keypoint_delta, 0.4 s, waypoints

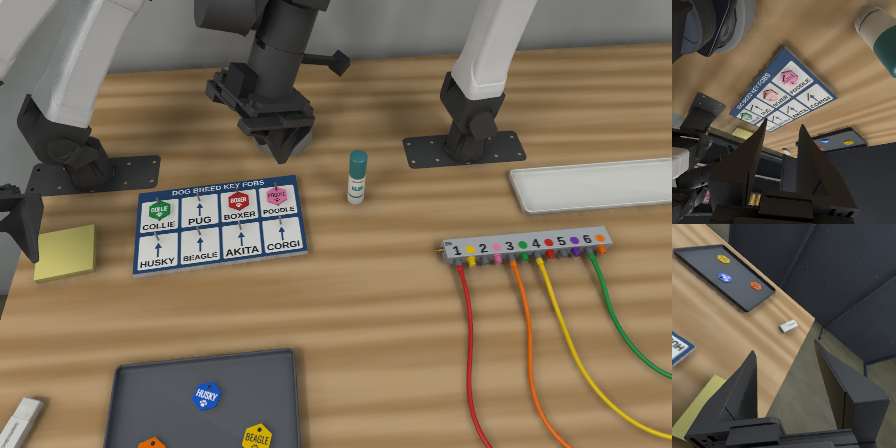R -375 469 271, 33 44 -83, -58 -61 -55, 75. L -76 471 448, -35 89 -28, 64 0 -77, 42. Camera 1405, 1 82 57, 100 -2 0

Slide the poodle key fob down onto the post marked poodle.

R500500500 L501490501501501500501501500
